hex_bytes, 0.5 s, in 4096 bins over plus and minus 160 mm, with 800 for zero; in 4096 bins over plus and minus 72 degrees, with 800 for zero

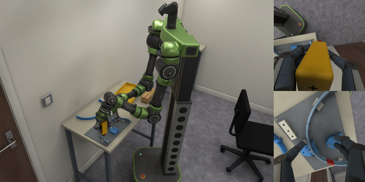R -149 1194 1332, 0 100 -1, 62 -1 -79, 78, tips 0 -48 145, 12 47 147, -12 46 147. L -190 1040 1050, 0 100 0, -74 0 -67, 35, tips 0 24 143, 12 -28 146, -12 -28 147. Base. Camera 2132, 2 57 82, 100 -4 0

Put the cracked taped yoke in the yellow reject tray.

8D168A84A80480A90360D8008008008008008008008008007FE7FC7FE800800800D77800800800800800800800800800800800800
